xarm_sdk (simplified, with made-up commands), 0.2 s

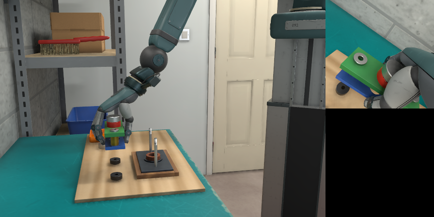R 586 -398 100, 14 11 -98, 61 -80 0, 42, tips 14 18 124, 24 75 125, 7 75 125. Base. Camera 1235 104 350, -86 -47 -21, -48 88 -1
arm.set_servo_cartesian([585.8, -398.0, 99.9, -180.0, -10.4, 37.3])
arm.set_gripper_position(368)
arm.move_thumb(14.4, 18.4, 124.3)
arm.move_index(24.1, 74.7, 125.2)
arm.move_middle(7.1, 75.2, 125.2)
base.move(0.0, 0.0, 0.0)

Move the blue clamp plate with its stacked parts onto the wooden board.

arm.set_servo_cartesian([585.6, -398.2, 70.3, -180.0, -10.4, 37.3])
arm.set_gripper_position(235)
arm.move_thumb(18.1, 55.6, 112.0)
arm.move_index(21.9, 54.7, 120.2)
arm.move_middle(5.9, 56.0, 118.1)
